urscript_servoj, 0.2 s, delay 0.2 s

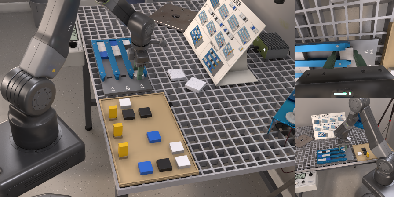R joints -13 43 92 7 41 35, 543 64 893, 5 9 -99, -44 -89 -10, 52. Torso joints 482. Camera -274 -863 1771, 53 56 -63, 76 -65 6
servoj([-0.2295, 0.7461, 1.6131, 0.1161, 0.7150, 0.6042])
rq_move(135)
set_torso([0.482])

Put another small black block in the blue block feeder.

servoj([-0.2874, 0.7753, 1.5117, 0.2848, 0.7000, 0.5438])
